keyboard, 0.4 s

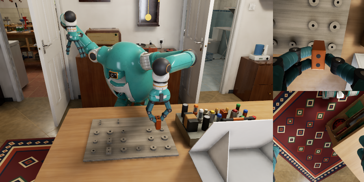R -415 295 1251, 0 100 0, 86 0 -52, 126, tips 0 -75 146, 12 74 147, -12 74 147. L 96 451 702, -1 100 0, 100 1 9, 16, tips 0 17 145, 12 -17 146, -12 -16 146. Base. Camera 610, 0 41 91, 100 0 0

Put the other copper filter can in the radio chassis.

L> d91 r20 w19 q1 x15
